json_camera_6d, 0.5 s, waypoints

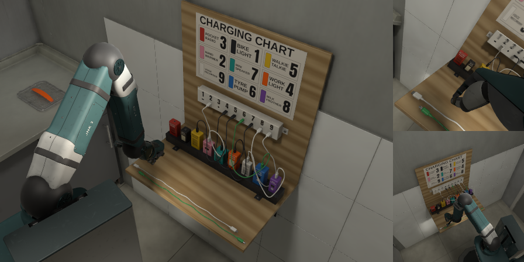R -161 113 1466, -10 65 76, 61 -56 56, 0, tips 16 42 123, 17 52 124, 6 44 72. Base. Camera 1989, 0 -74 -67
{"arm": {"position": [-0.161, 0.113, 1.466], "rotation": [-0.790, -0.512, 0.337, 0.605, -0.564, 0.562], "gripper": 0.000, "thumb": [0.016, 0.042, 0.123], "index": [0.017, 0.052, 0.124], "middle": [0.006, 0.044, 0.072]}, "base": [0.000, 0.000, 0.000]}

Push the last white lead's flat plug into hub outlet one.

{"arm": {"position": [-0.208, 0.112, 1.490], "rotation": [-0.794, -0.538, 0.283, 0.584, -0.546, 0.601], "gripper": 0.000, "thumb": [0.015, 0.038, 0.124], "index": [0.016, 0.056, 0.125], "middle": [0.006, 0.043, 0.075]}, "base": [0.000, 0.000, 0.001]}
